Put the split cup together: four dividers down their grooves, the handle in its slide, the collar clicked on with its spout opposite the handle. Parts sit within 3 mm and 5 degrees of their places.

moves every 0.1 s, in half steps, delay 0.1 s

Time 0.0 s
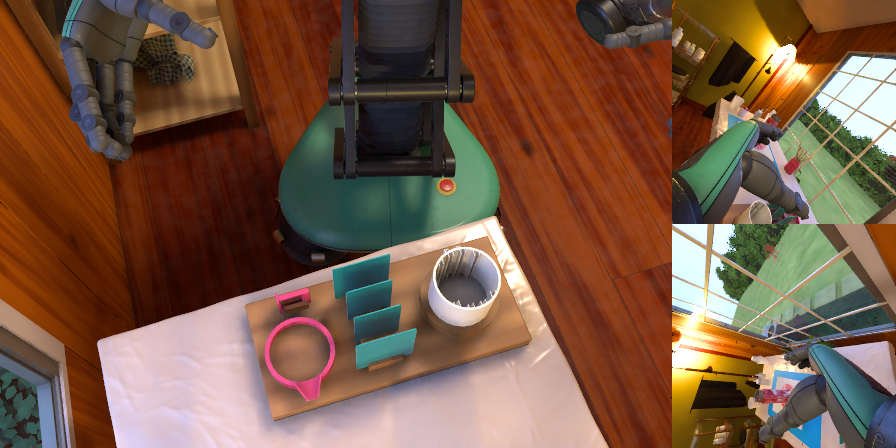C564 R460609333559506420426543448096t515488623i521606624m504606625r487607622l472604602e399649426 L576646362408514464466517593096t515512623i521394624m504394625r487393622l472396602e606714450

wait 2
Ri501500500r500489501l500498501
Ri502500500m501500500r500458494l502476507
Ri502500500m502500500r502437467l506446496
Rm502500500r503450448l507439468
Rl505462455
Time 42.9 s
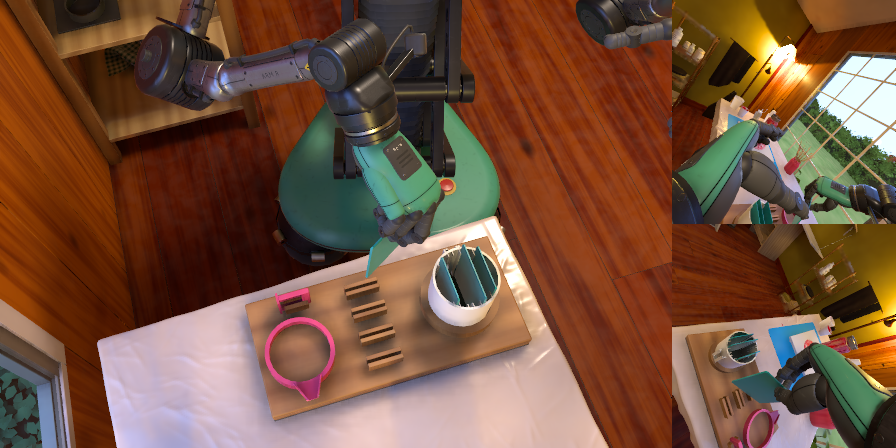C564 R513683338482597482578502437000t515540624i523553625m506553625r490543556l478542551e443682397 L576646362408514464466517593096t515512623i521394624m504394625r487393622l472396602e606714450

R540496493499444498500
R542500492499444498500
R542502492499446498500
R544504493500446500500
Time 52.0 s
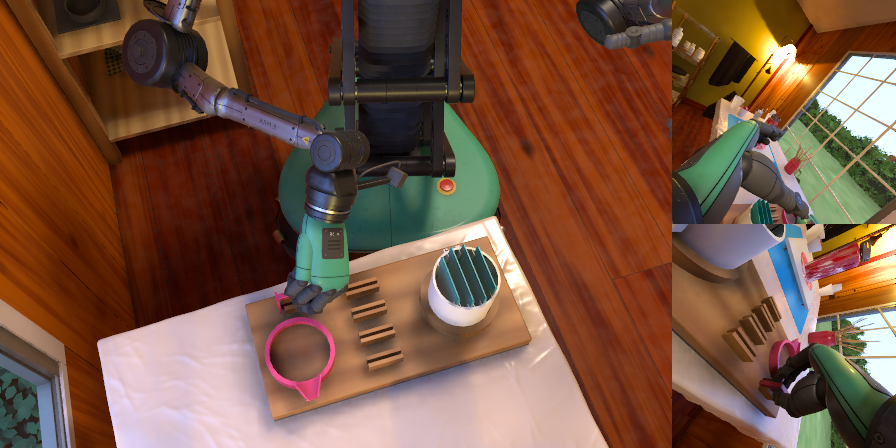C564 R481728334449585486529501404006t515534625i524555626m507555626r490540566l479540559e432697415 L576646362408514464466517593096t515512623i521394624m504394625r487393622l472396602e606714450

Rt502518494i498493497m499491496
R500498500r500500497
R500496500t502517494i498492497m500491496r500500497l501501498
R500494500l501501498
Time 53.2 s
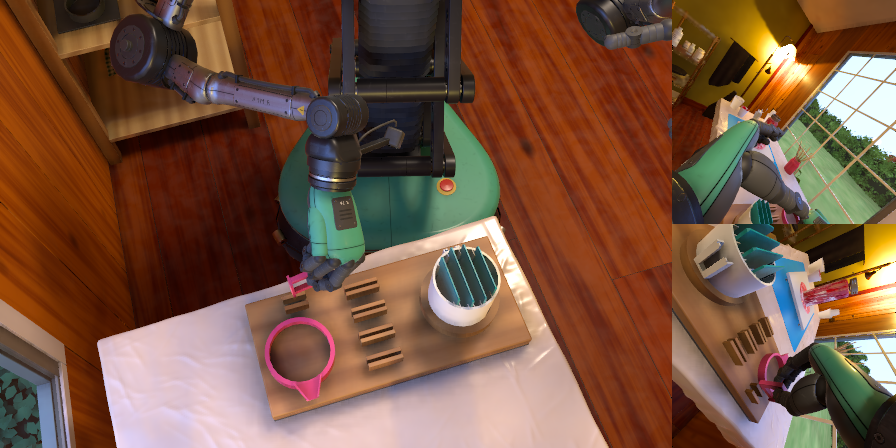C564 R488715338453585475550502413003t515536624i523555625m507554626r490541557l478541552e429693413 L576646362408514464466517593096t515512623i521394624m504394625r487393622l472396602e606714450

R555482536501442497500
R554482534501440497500
R554482534499440498500
R556484533499442498500
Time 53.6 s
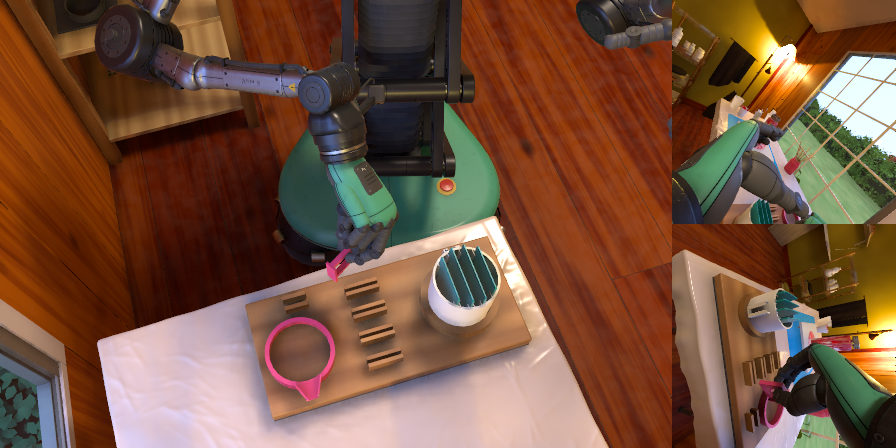C564 R500711344468585458581502442003t515536624i523555625m507554626r490542556l478542551e424691415 L576646362408514464466517593096t515512623i521394624m504394625r487393622l472396602e606714450

R557486531502442499500
R561486530502442499500
R562488527501442497500
R562492525501444497500
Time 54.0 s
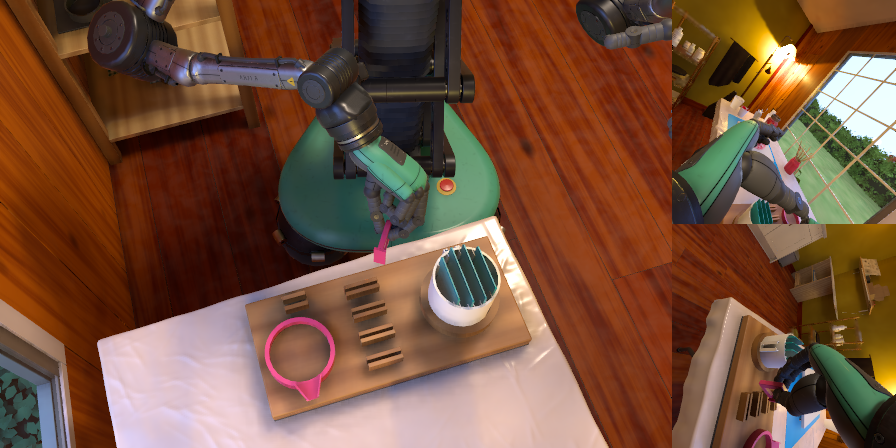C564 R513708351487585449598503480003t515536624i523555625m507554626r490542556l478542551e423688414 L576646362408514464466517593096t515512623i521394624m504394625r487393622l472396602e606714450

R563494523502446499500
R562494521500448500500
R557494518499452498500
R537498510501470497500
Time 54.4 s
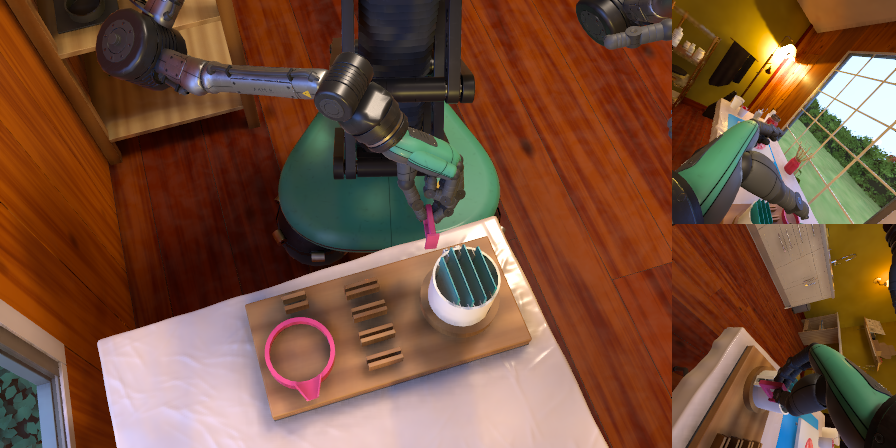C564 R527707355508585448598503519003t515536624i523555625m507554626r490542556l478542551e427687409 L576646362408514464466517593096t515512623i521394624m504394625r487393622l472396602e606714450

R514498504502488499500
R500500500500498500500
hold
hold
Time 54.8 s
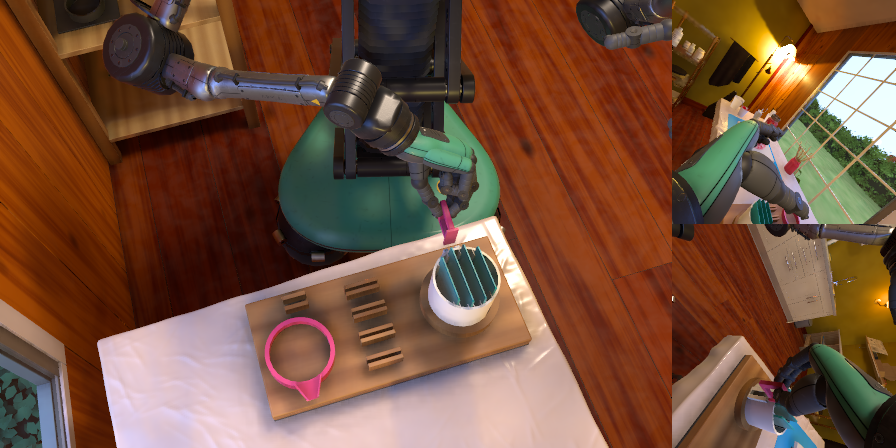C564 R530707356513585449596502528003t515536624i523555625m507554626r490542556l478542551e430687406 L576646362408514464466517593096t515512623i521394624m504394625r487393622l472396602e606714450

R502500499502498499500
R503500497502494499500
R502500493502492499500
R502502493502492499500
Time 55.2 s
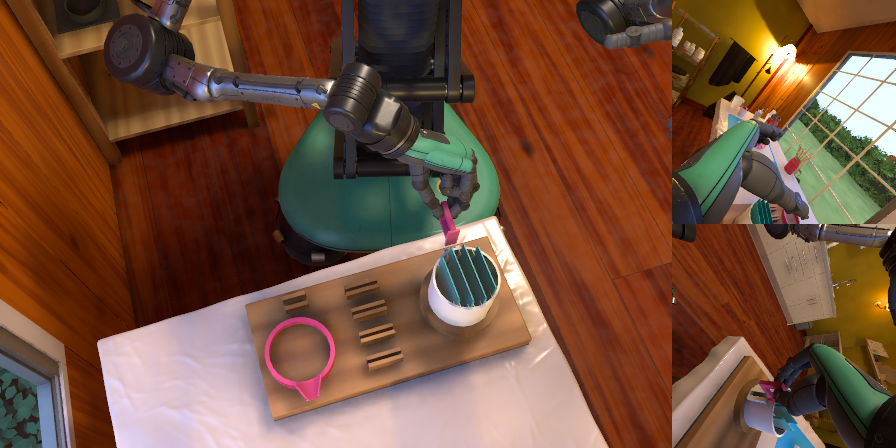C564 R530707356514586450595501530003t515536624i523555625m507554626r490542556l478542551e430687406 L576646362408514464466517593096t515512623i521394624m504394625r487393622l472396602e606714450

R502502495
R502504495
R501508497
R500510500m498490495r500501499l500500499
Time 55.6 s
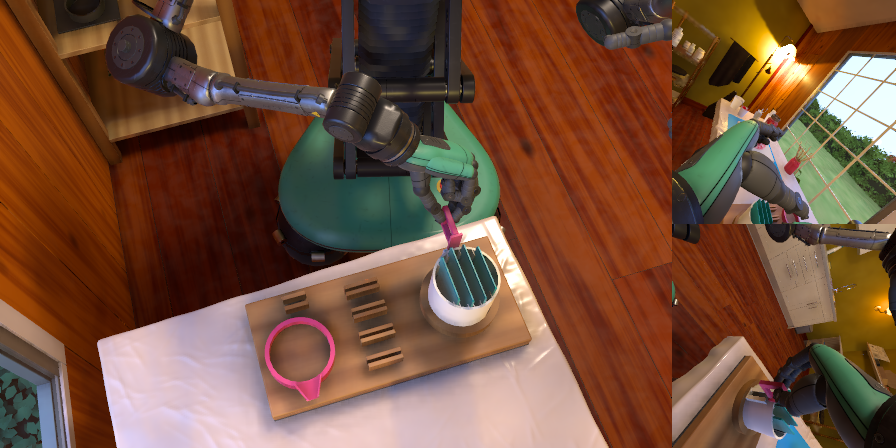C564 R531708355516586452594501533003t515536624i523555625m507554626r490542556l478542551e431687405 L576646362408514464466517593096t515512623i521394624m504394625r487393622l472396602e606714450

R498512501
R498512501
R500508500
hold
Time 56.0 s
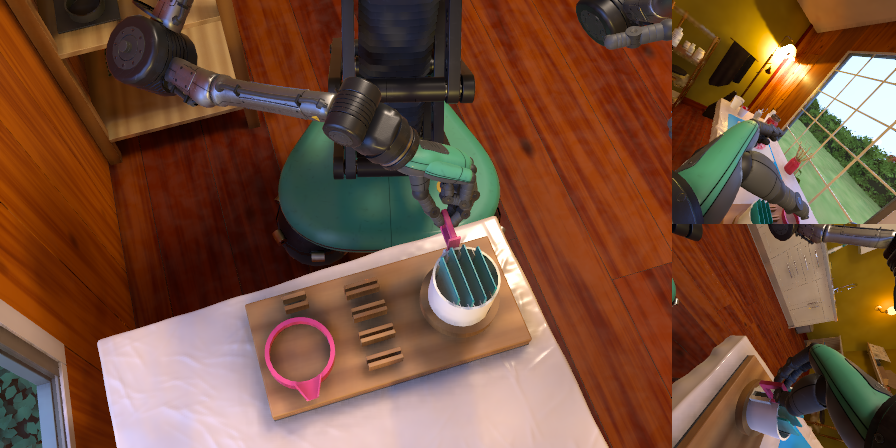C564 R531711355516586451594501533003t515536624i523555626m506554626r490543556l478542551e431687406 L576646362408514464466517593096t515512623i521394624m504394625r487393622l472396602e606714450

hold
hold
R500516500
R500534500
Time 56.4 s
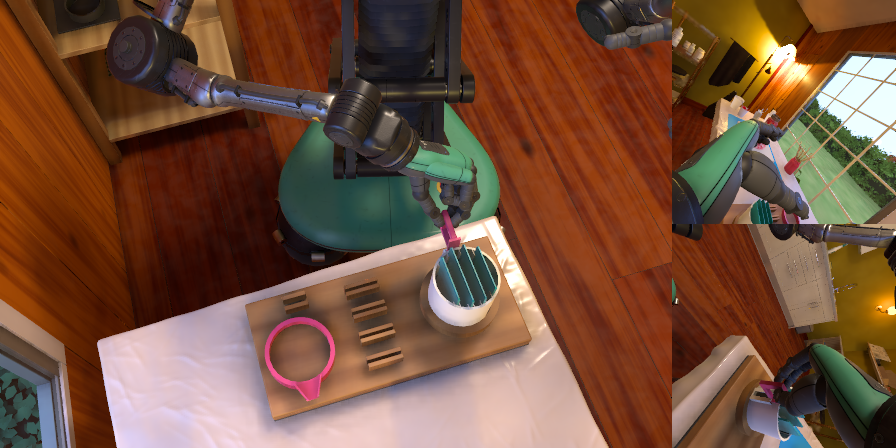C564 R531711354516586451594501533003t515536624i523555626m505554626r490543556l478542551e431687406 L576646362408514464466517593096t515512623i521394624m504394625r487393622l472396602e606714450

R500542500
R498538501
R500528500
R500518500
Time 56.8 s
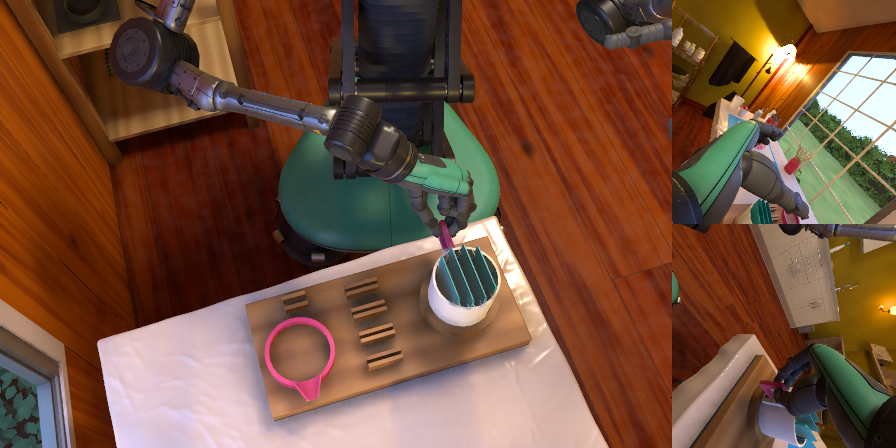C564 R531719354516586452594501533003t515536624i523555625m505554626r490543556l478542551e431690408 L576646362408514464466517593096t515512623i521394624m504394625r487393622l472396602e606714450

R501508502
hold
hold
hold
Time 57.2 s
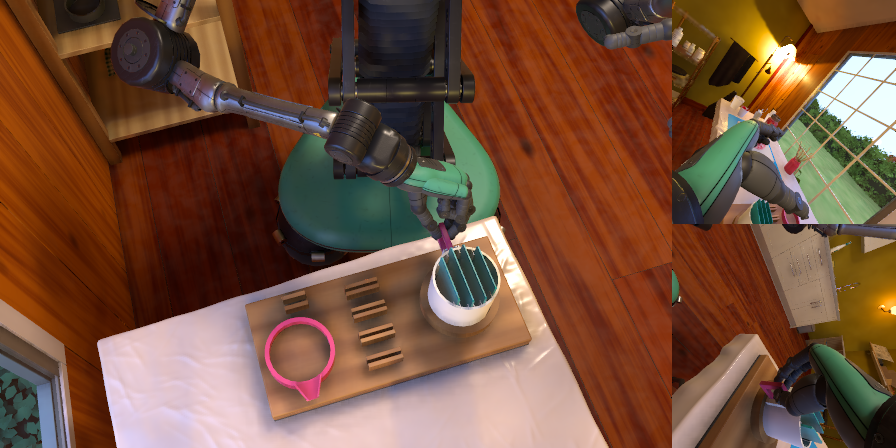C564 R531721355516586451594501533003t515536624i523555626m505554626r490543556l478542551e431691409 L576646362408514464466517593096t515512623i521394624m504394625r487393622l472396602e606714450

Rt500509497i500496498m500496498e497494497
R500498500t499500500i500499500m500499500
R500496500t500499500i500501500m500501500
R500492500t500499500i499502500m500502500
R500480500t500499500i500503500m500502500
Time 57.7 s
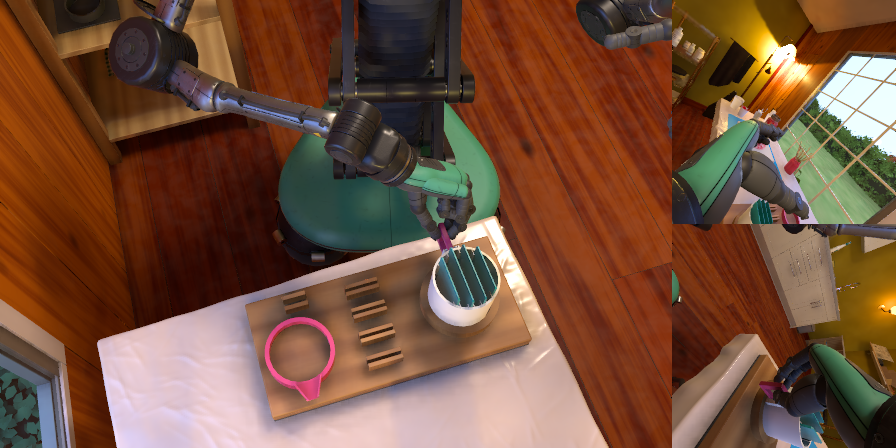C564 R531721355516586451594501533006t515534625i524556626m506555626r490543556l478542551e430690409 L576646362408514464466517593096t515512623i521394624m504394625r487393622l472396602e606714450

R499466503t500498500i500503500m500503500
R497456510t500492500i500508500m500510500r500499504l500499503
R488454515500502500500t500487500i500513500m500515499
R463462502504510501500t500484500i500517500m500518499r500498507l501498506
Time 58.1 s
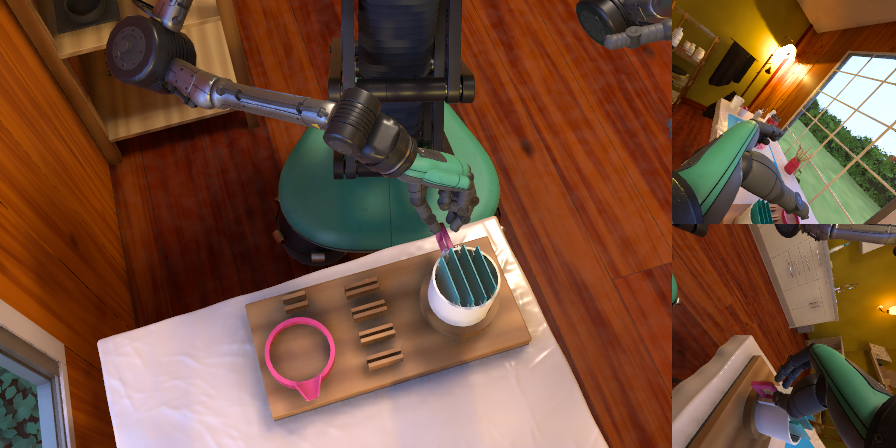C564 R531714355516586451594501533013t515532625i523560626m506559626r490542556l478541551e430688407 L576646362408514464466517593096t515512623i521394624m504394625r487393622l472396602e606714450

R435476484509516501500t500482500i500517500m500517500l501499503
R419490469513522500500t500482500i500517500m501517500r500500504
R416502459515524501500t500482500i500517500m501517500r500500502l500500502
R420510452513524502500t500482500i500517500m500518500r500500502
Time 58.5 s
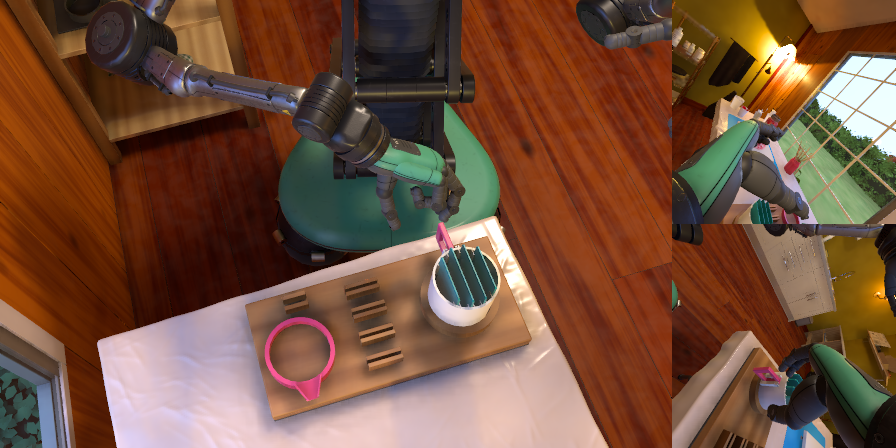C564 R519709353511588455597500523056t515511625i523582626m506582626r490541563l478540556e423685410 L576646362408514464466517593096t515512623i521394624m504394625r487393622l472396602e606714450

R427514447511522502500t501483498i500514500m500518500
R435518446511522501500i500509499m500513500r500500502l501500502
R441522446511520501500i500507498
R449526444509518501500
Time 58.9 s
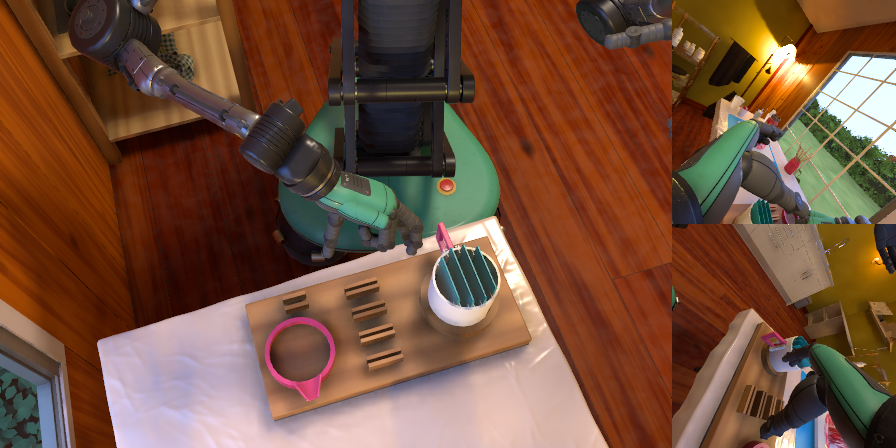C564 R503712343503592462600499506096t515490624i523602626m506604626r490541565l478539558e418682413 L576646362408514464466517593096t515512623i521394624m504394625r487393622l472396602e606714450

R454524442507516502500
R459526442507514502500
R459526442509514501500
R459526444508516499500
